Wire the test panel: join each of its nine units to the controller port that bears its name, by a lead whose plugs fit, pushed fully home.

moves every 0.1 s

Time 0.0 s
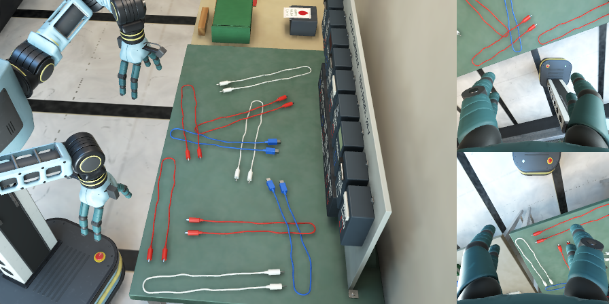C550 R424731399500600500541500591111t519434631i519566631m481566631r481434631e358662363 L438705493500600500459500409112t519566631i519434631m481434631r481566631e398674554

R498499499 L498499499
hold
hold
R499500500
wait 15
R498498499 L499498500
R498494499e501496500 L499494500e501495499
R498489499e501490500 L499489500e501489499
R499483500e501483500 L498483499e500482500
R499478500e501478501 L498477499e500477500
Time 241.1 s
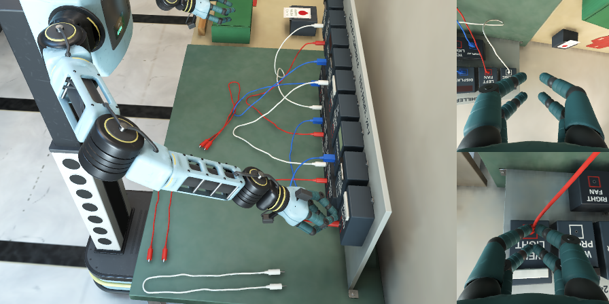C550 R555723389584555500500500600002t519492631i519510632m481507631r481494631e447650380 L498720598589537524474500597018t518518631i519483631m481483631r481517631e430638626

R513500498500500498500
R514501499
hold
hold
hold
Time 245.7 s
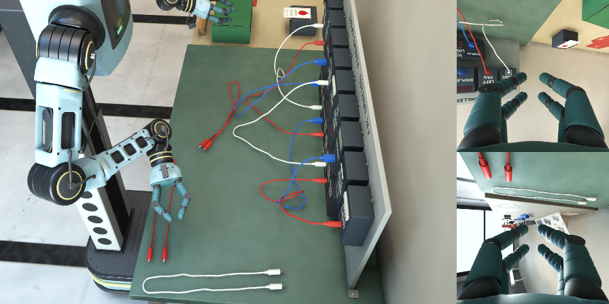C550 R461744404522545414597499524013t519485631i519515631m481515631r481486631e406693394 L499720599589538524474500596018t518518631i519483631m481483631r481517631e430638626

R443525501509525502500e444514538
R452526495507521501500e454507532
R467523489505515501500e466502525
R483519486e477500518
R494512487e485500513
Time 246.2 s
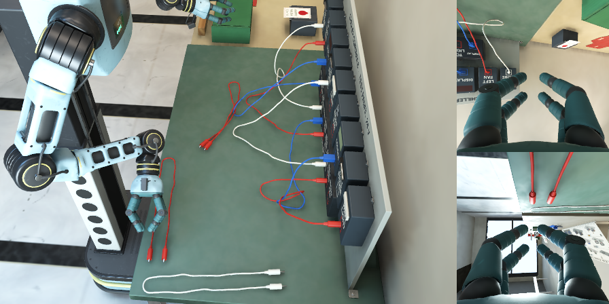C550 R445754401499553415600500499013t519485631i519515631m481515631r481486631e387697408 L498720599589537524474500596018t518518631i519483631m481483631r481517631e430638626

R499507492e490501509
R500503496e494501506
hold
hold
hold
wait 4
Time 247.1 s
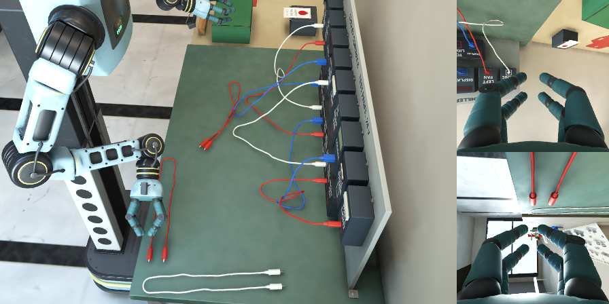C550 R445755400499553415600500499013t519485631i519515631m481515631r481486631e385697410 L498720599589537524474500596018t518518631i519483631m481483631r481517631e430638626

R500501499
hold
hold
hold
R500508498
R501517496
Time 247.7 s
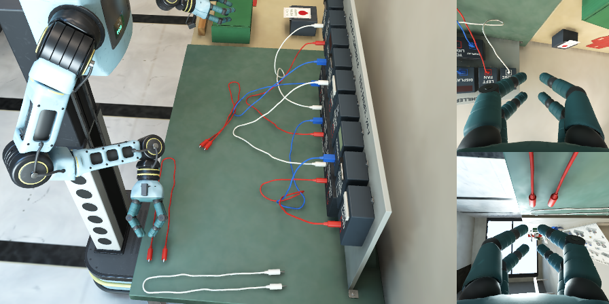C550 R445757400499553415600499499013t519485631i519515631m481515631r481486631e385697410 L498720599589537524474500596018t518518631i519483631m481483631r481517631e430638626

R501525495
R500528494500500500500
R500527495
R500524496
R500518498
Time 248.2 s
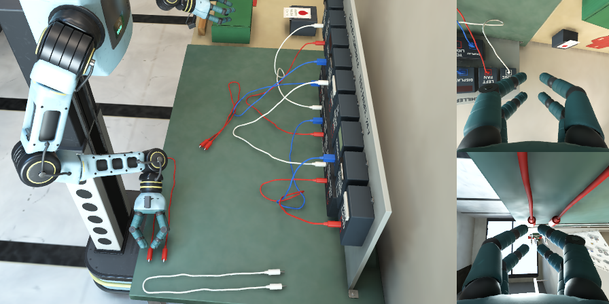C550 R445768398499552415600500498013t519485631i519515631m481515631r481486631e388700413 L498720599589538524474500596018t518518631i519483631m481483631r481517631e430638626

R500513498
R499508499
hold
hold
hold
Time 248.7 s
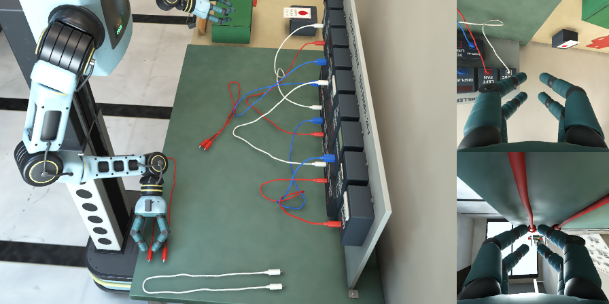C550 R445771397499553415600500499013t519485631i519515631m481515631r481486631e389701414 L498720599589537524474500596018t518518631i519483631m481483631r481517631e430638626

R499501499
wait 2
Rt500504500i500495500m500496500r500505500
R500502499
Rm500496500
Rt500504500i500495500m500496500r500505500
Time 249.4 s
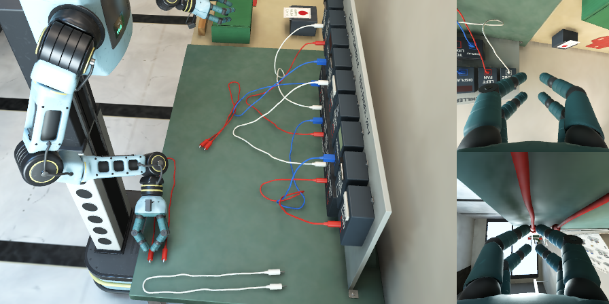C550 R446771397499553415600499499007t518489631i519512631m481511631r481490631e389701414 L498720599589537524474500596018t518518631i519483631m481483631r481517631e430638626

Rt500504500i500495500m500496500r500505500
Rt500504500i500494500m500496500r500505500
R498502499t500499500i500499499m500496500
Rt500501500i500497499m500499500r500501500
Rt500504498i500492496m500495497r500506497
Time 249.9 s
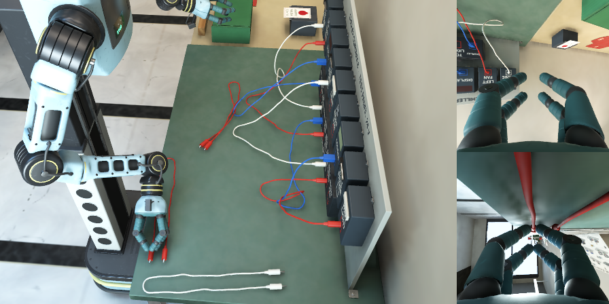C550 R446771398499553415600499499005t518490631i519512632m481508631r481494632e389701414 L498721599589537524474500596018t518518631i519483631m481483631r481517631e430638626

Rt500507497i500488495m500492496r500509495
hold
hold
R499493499
R500484499
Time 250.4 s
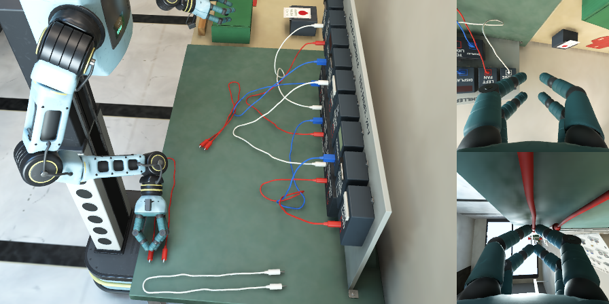C550 R445769397499553415600499499002t518492630i519510631m481507630r481495630e388701414 L499720599589537524474500596018t518518631i519483631m481483631r481517631e430638626

R505472501500496500500t500504498i500490496m500494497r500506497
R511465505500492500500t500503500i500493498m500497499r500504499
R525467513500482500500t500503499m500496498r500505498
R537474520499474500500t500504499i500492497m500495498
R546484525499468500500t500505497i500491496m500493497r500507496
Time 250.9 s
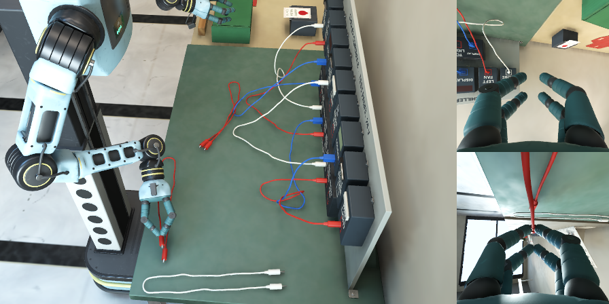C550 R455757403518553417598500521002t518491631i519510631m481507630r481495631e387697409 L498720599589537524474500596018t518518631i519483631m481483631r481517631e430638626

R549490527500465500500t500506498i500490496r500508497
R551493527500464500500t500506497m500492496r500508496
R551494527500464500500i500490496m500492497
R551495527500464500500
R550495527500464500500
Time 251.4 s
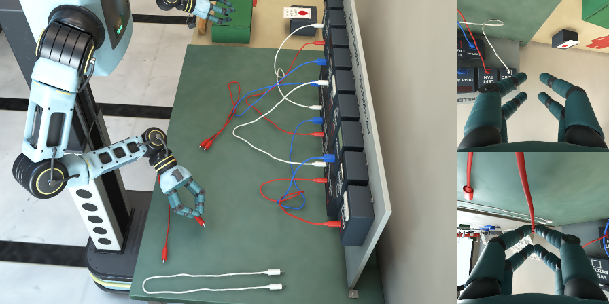C550 R479754415557553437574500567002t518492631i519510631m481507631r481495630e395696402 L498720599589537524474500596018t518518631i519483631m481483631r481517631e430638626

R550495527500463500500
R551495527501463500500e526488477
R554494526501464500500e529488478
R556495525501465500500e532489482
R561496521500468500500
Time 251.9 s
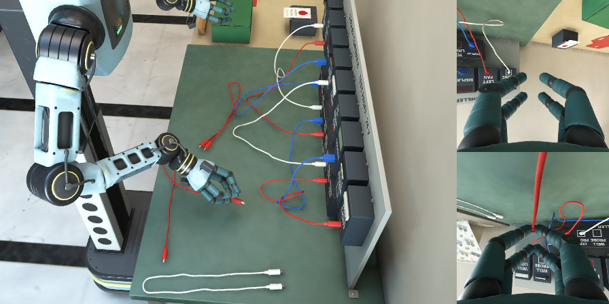C550 R503752427581554475530500595002t518492631i519510631m481507631r481495630e406692394 L499720599589537524474500596018t518518631i519483631m481483631r481517631e430638626

R566498516500473500500
R570501508501482500500
R572503502501489500500
R571503497
R568503496
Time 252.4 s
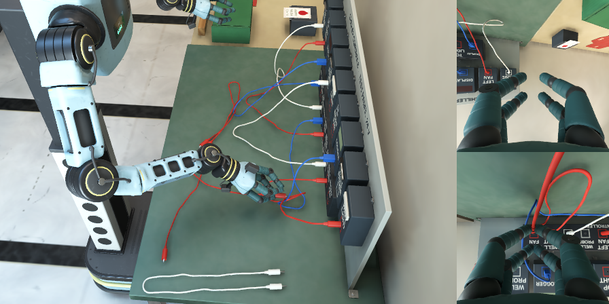C550 R533753430584554492509500600002t518492631i519510631m481507631r481495630e424695397 L499720599589538524474500596018t518518631i519483631m481483631r481517631e430638626

R560503495
R551502496
R538501496
R527501497
R516500498
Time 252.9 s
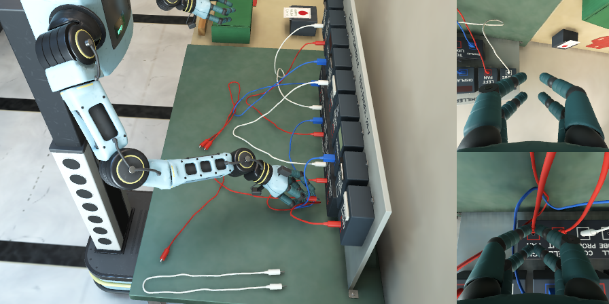C550 R553755428584554493508500600002t518492631i519510631m481507631r481495630e440696405 L499720599589538524474500596018t518518631i519483631m481483631r481517631e430638626

R508500499
Rt500505498i500491496m500494497r500507497
Rt500503499i500494497m500496498r500504498
hold
Ri500494498
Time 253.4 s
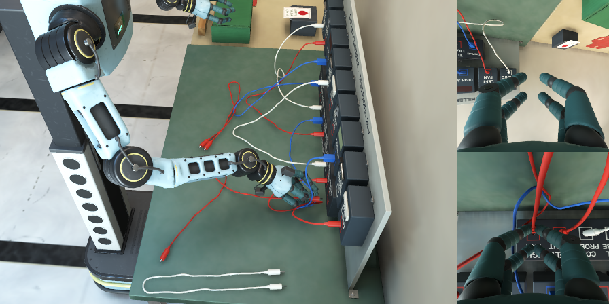C550 R554755428584554493508500600002t518491631i519510631m481507630r481495631e442696406 L499720599589538524474500596018t518518631i519483631m481483631r481517631e430638626

hold
hold
hold
hold
R498499499
hold
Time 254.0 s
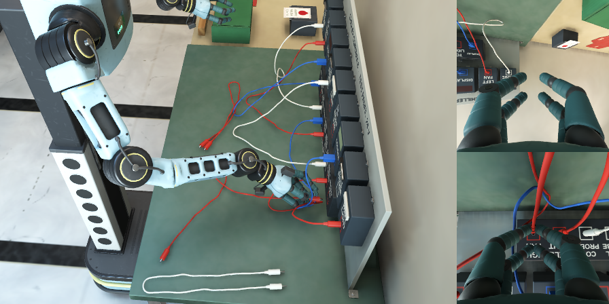C550 R554755428584554493508500600003t518491631i519510631m481507630r481495631e442696406 L499720599589538524474500596018t518518631i519483631m481483631r481517631e430638626

hold
hold
R502497499500499499500
R505496499
R507495499500498499500
R507496500
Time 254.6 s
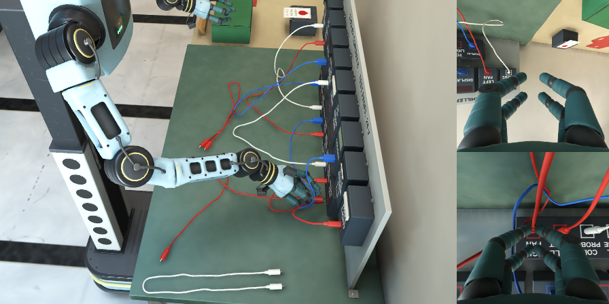C550 R556754428585553494507500600003t518491631i519510631m481507630r481495631e443695406 L499720599589538524474500596018t518518631i519483631m481483631r481517631e430638626

R507497500
R507498499
hold
hold
hold
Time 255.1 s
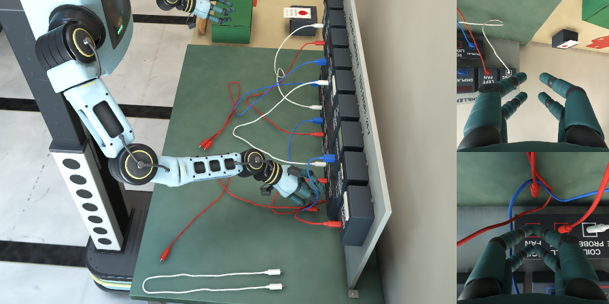C550 R558753428585553495506500600000t518493630i519507630m481507630r481495631e445694407 L499720599589538524474500596018t518518631i519483631m481483631r481517631e430638626

Rt500502499i500496498m500495498r500505498
Rt500503499i500495498m500494498r500506497
R498499500
R491499500t500500499i500498499m500497499r500503499
R483498501t500495501i500504500m500503500r500496500
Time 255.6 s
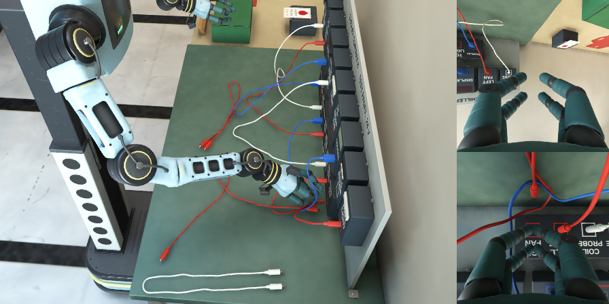C550 R557753428585553494507500600000t518493630i519507630m481507631r481495631e444695407 L499721599589538524474500596018t518518631i519483631m481483631r481517631e430638626

R471498501t500493501i500507501m500506500r500491500
R462497503500501500500t500493501i500507501m500506500r500492500
R454496503e468499480
R451495503e466497479
R450495503e466495479
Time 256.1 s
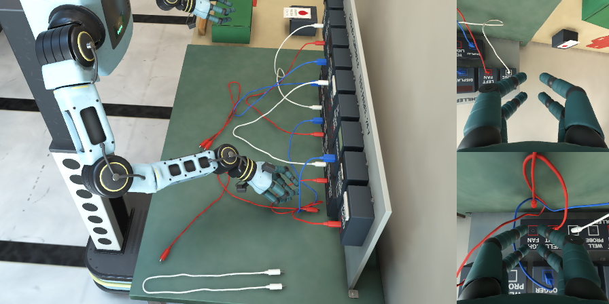C550 R539752430584553493508500600012t518485631i519514631m481514631r481486631e432695399 L498720599589537524474500597018t518518631i519483631m481483631r481517631e430638626

R450494503i500501500
R450494503
R450493503
R453494503
R458495503
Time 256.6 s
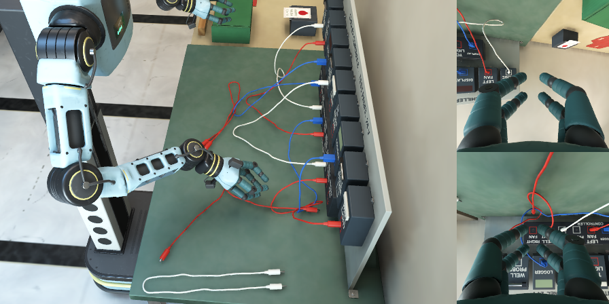C550 R518749431584553494507500600013t518485631i519514631m481514631r481486631e417691391 L499720599589537524474500597018t518518631i519483631m481483631r481517631e430638626

R467496502
R476497501
R485498501
hold
hold
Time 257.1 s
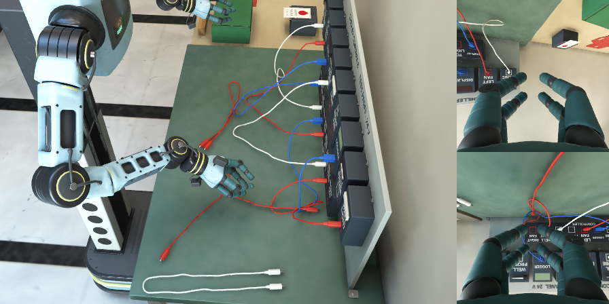C550 R510748432585553494507500600013t518485631i519514631m481514631r481486631e411688389 L499720599589538524474500596018t518518631i519483631m481483631r481517631e430638626

hold
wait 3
R504505500500502500500
R510511500500503500500
R517517500500504500500
R521522500500504500500
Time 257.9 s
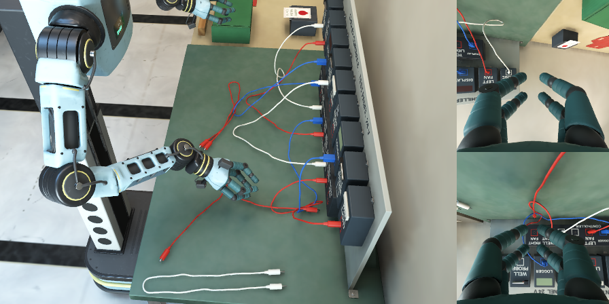C550 R514752432584553490511500599013t518485631i519514631m481514631r481486631e413691392 L499720599589538524474500596018t518518631i519483631m481483631r481517631e430638626

R525526500501505500500
R526527500501505500500
R524527499500505500500
R521526499500504500500
R515524499
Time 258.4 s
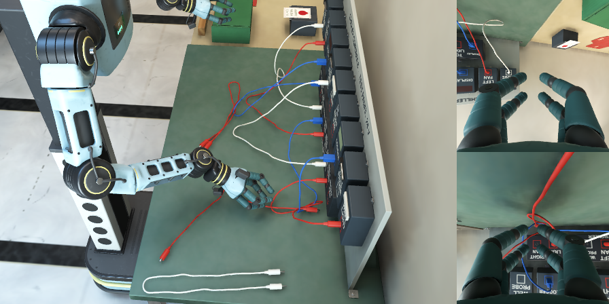C550 R525764432584553485518500598013t518485631i519514631m481514631r481486631e420700403 L499720599589538524474500596018t518518631i519483631m481483631r481517631e430638626

R510520499
R505516499500501500500
R503512499
R501507499
R500503499
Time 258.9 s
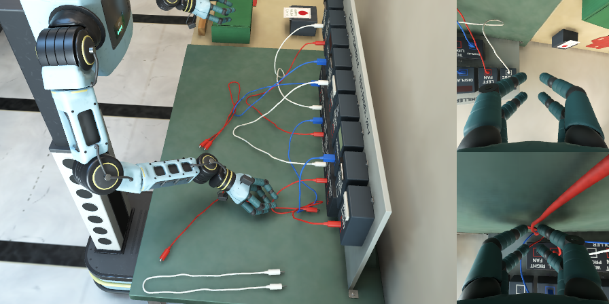C550 R528770431583553484519500598013t518485631i519514631m481514631r481486631e423703408 L499720599589538524474500596018t518518631i519483631m481483631r481517631e430638626

hold
R499500499
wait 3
Rt500505500i500495500m500496500r500504500
hold
Ri500495500m500496500r500504500
Rt500505500i500495500m500496500r500504500
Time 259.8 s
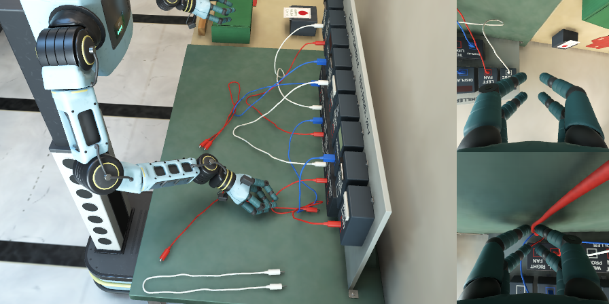C550 R528770431583553484519500598004t518490631i519510631m481511631r481489631e423703408 L499720599589538524474500596018t518518631i519483631m481483631r481517631e430638626

Rt500505500i500495500m500496500r500504500
Rt500505500i500495500m500496500r500504500
Rt500506499i500494499m500496500r500504500
Rt500507499i500493499m500495500r500505500
Rt500502499i500497499m500495500r500505500
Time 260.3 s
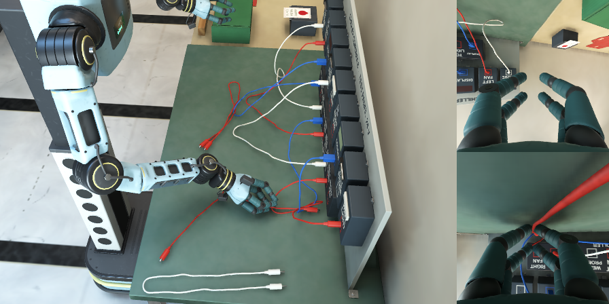C550 R527770431583553484519500598001t518492633i519509633m481507631r481493631e423703408 L499720599589538524474500596018t518518631i519483631m481483631r481517631e430638626

Rm500494500r500506500
Rt500506498i500493497m500496498r500504498
Rt500510496i500488495m500491495r500509495
Rt500511496i500486494m500489494r500511494
hold
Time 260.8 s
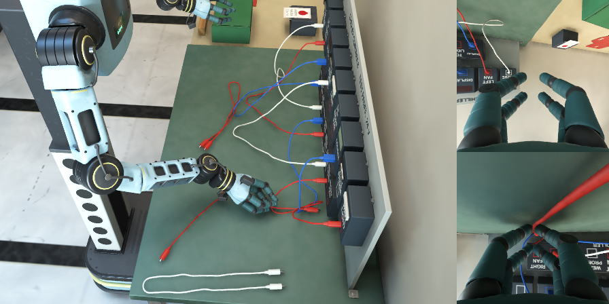C550 R528770431583553484519500598001t519492633i519509633m481506632r481494632e423703408 L499720599589538524474500596018t518518631i519483631m481483631r481517631e430638626

hold
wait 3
R497497500500499500500
R492491500500498500500
R485486500500497500500
R477483501500496500500e485488478
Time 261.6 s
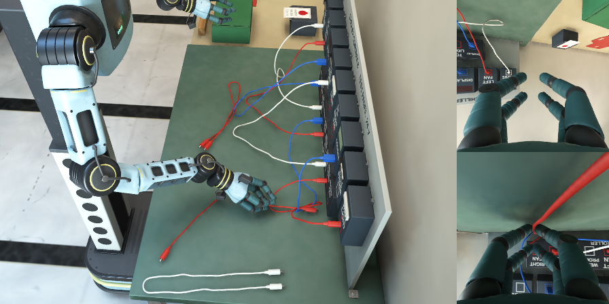C550 R525768431584553486517500599001t519492633i519509633m481506632r481494632e421702406 L499721599589538524474500596018t518518631i519483631m481483631r481517631e430638626

R471484501500496500500t500511495i500485493m500489494r500511494
R466488501500496500500t500512494i500483492m500487493r500513493
R463493501t500514494i500481491m500485492r500515492
R462495501500497499500t500515493i500479490m500483491r500517491
R461497502500497499500t500516492i500477488m500481490r500519490
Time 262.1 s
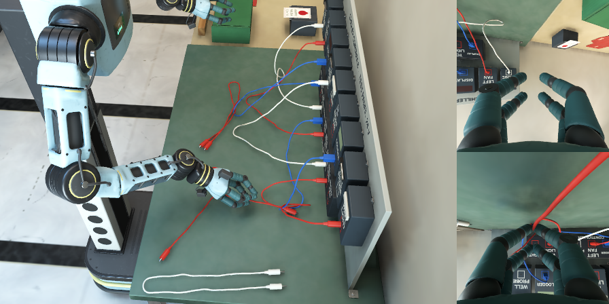C550 R511763432584553490512500599000t519492633i519509633m481505631r481494631e412696397 L499720599589537524474500596018t518518631i519483631m481483631r481517631e430638626

R462498502500497499500t500517491i500475487m500480489r500520489
R462501501500497500500
R462504501
R463508501
R465512501
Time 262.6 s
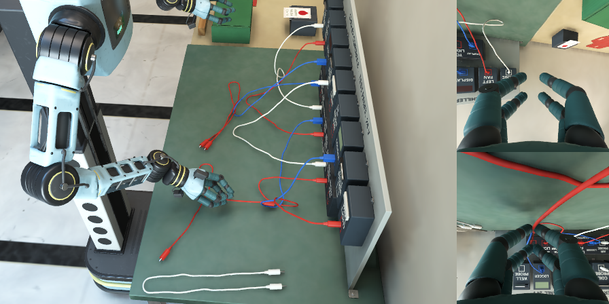C550 R495764433584553493508500600000t519492632i519509633m481505631r481495631e403692393 L499720599589537524474500596018t518518631i519483631m481483631r481517631e430638626

R470513501
R476512501
R484509501
R490506500
hold
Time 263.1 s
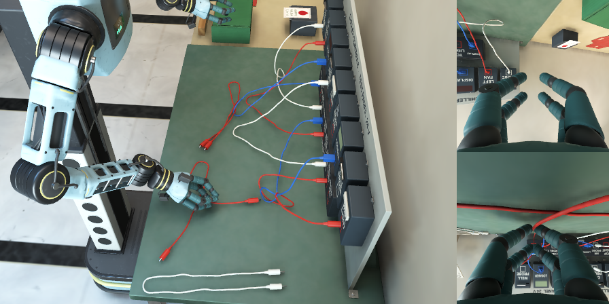C550 R485769434584553493508500600000t519492632i519509633m481505631r481495631e398691394 L498720599589537524474500596018t518518631i519483631m481483631r481517631e430638626

hold
hold
hold
hold
hold
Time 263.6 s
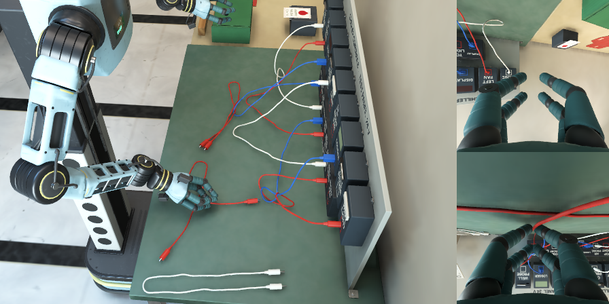C550 R485769434584553493508500600000t519492632i519509633m481505631r481495631e398691394 L498720599589537524474500596018t518518631i519483631m481483631r481517631e430638626

Rt500515492i500478488m500483490r500518490
Rt500507495i500489493m500493495r500507495
Rt500497498i500501498m500505499r500495499
Rt500494499i500505499m500509500r500491500
Rt500493500i500506500
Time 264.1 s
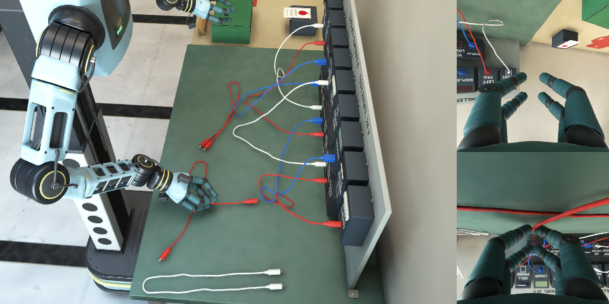C550 R485769434584553493508500600003t519490631i519510631m481509630r481491630e398691394 L498720599589537524474500596018t518518631i519483631m481483631r481517631e430638626

Rt500494500i500506500
Rt500498500i500503500
Ri500501500
hold
hold
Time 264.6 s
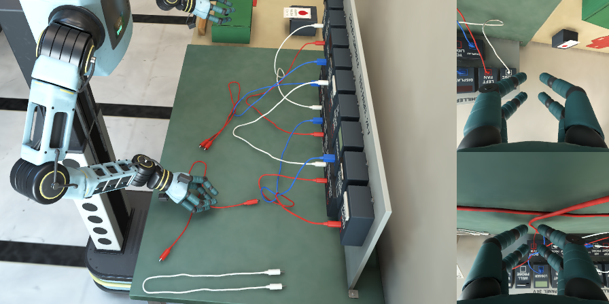C550 R485769434584553493508500600013t519485631i519515631m481514631r481486631e398691394 L498720599589537524474500596018t518518631i519483631m481483631r481517631e430638626

R500496500
R501490500
R506482500500498500500
R514476500500496500500e510488486
R526474501500493499500
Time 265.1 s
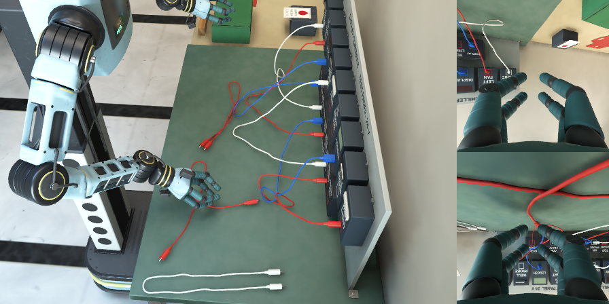C550 R488762434585553495505500600013t519485631i519515631m481514631r481486631e399689392 L498720599589537524474500596018t518518631i519483631m481483631r481517631e430638626

R539477502500490499500
R545481503500488500500
R544484502500488500500
R537487502500490500500
R527490501501492500500
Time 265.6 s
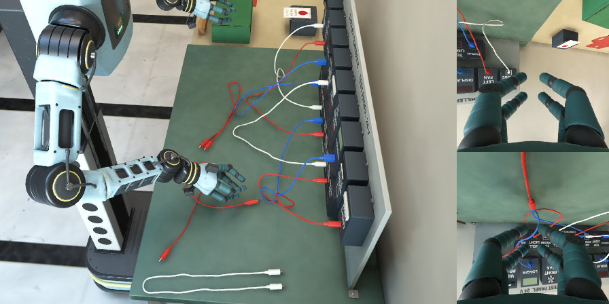C550 R506755435584553509490500599013t519485631i519515631m481514631r481486631e409686388 L499720599589538524474500596018t518518631i519483631m481483631r481517631e430638626

R517493501500494500500
R509496500
hold
hold
hold
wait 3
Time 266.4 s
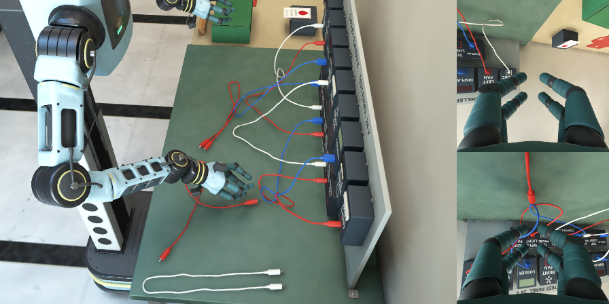C550 R509754436584553512486500599013t519485631i519515631m481514631r481486631e412686387 L499720599589538524474500596018t518518631i519483631m481483631r481517631e430638626

R500509500501498500500
R502518499501496499500
R503527498500494499500
R503530498500494500500
R502530498500495500500
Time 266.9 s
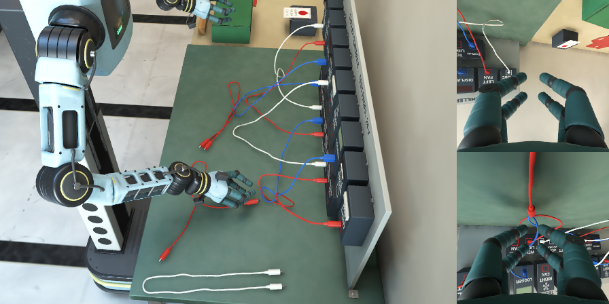C550 R511763435583552518479500598013t519485631i519515631m481514631r481486631e412690391 L499720599589538524474500596018t518518631i519483631m481483631r481517631e430638626

R501526499
R500520500
R499514500
R500508499
R499505499
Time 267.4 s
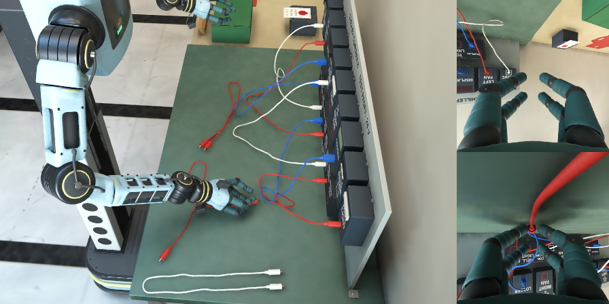C550 R511771435583552520477500597013t519485631i519515631m481514631r481486631e411696397 L499720599589538524474500596018t518518631i519483631m481483631r481517631e430638626

hold
hold
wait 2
Rt500501500
hold
hold
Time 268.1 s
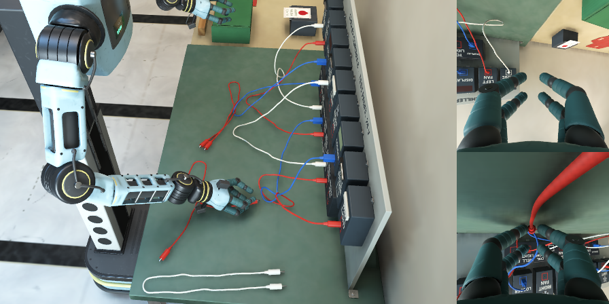C550 R511771435583552519477500597012t518486631i519514631m481514631r481486631e411696398 L498720599589537524474500596018t518518631i519483631m481483631r481517631e430638626

Rt500505500i500495500m500495500r500505500
R499501498
Rt500505500m500495500r500505500
Rt500505500i500494500m500495500r500505500
Rt500505500i500494499m500495500r500505500
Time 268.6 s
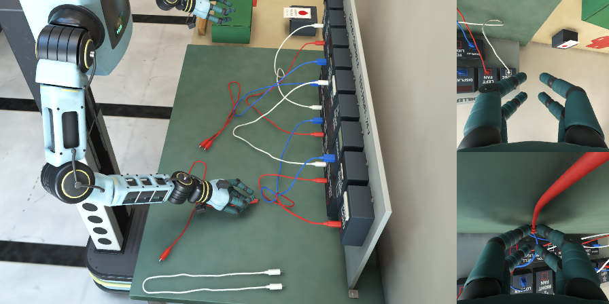C550 R511770435583552520477499597005t518491631i519513632m481509631r481491631e411696397 L498720599589537524474500596018t518518631i519483631m481483631r481517631e430638626

R500502498t501500500i500498499m500495500r500505500
Rt500502498i500493497m500497498r500504498
Rt500505497i500488495m500492496r500508496
hold
Rt500506498
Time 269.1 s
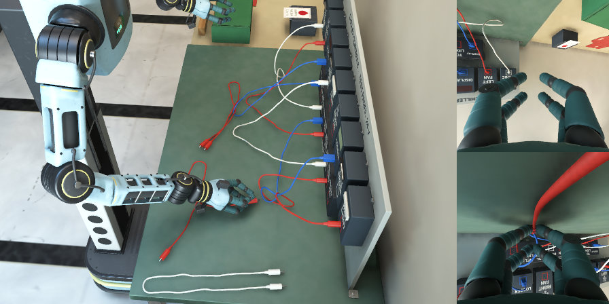C550 R511771436583552520477499597002t518493630i519511631m481506631r481494631e411696398 L498720599589537524474500596018t518518631i519483631m481483631r481517631e430638626

hold
hold
R498493498
R497484497
R496470497500501500500t500505498i500490496m500494497r500506497
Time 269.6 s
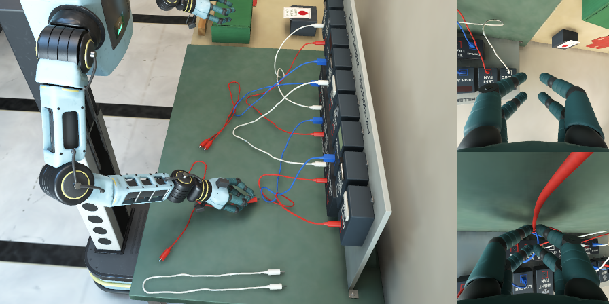C550 R511767435583552519478500597002t518493631i519511631m481506631r481494631e411695395 L499720599589538524474500596018t518518631i519483631m481483631r481517631e430638626

R494460498500503500500t500503499i500493498m500497499r500503499
R497453501500510500500
R503451504499518500500m500496498r500504498
R515456504499522501500t500505498i500491496m500495497r500505497
R528465503499521501500i500490496m500494497r500506497
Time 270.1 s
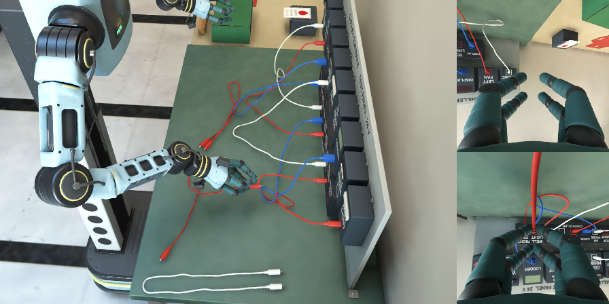C550 R513748435585553501498501600002t518492631i519511632m481507630r481494630e413687388 L498720599589537525474500596018t518518631i519483631m481483631r481517631e430638626

R540478501500514501500t500506498m500493497r500507497
R547490499500507500500i500489496m500492497r500508497
R550499496
R551504494t500506497
R549510491i500489495
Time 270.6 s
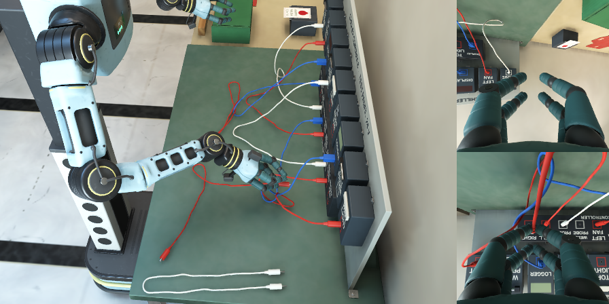C550 R534746434584553493508501600002t518493631i519511632m481506631r481494631e426693395 L499720599589538524474500596018t518518631i519483631m481483631r481517631e430638626

R547514489
R543517488
R537518488
R528516489
R520512491
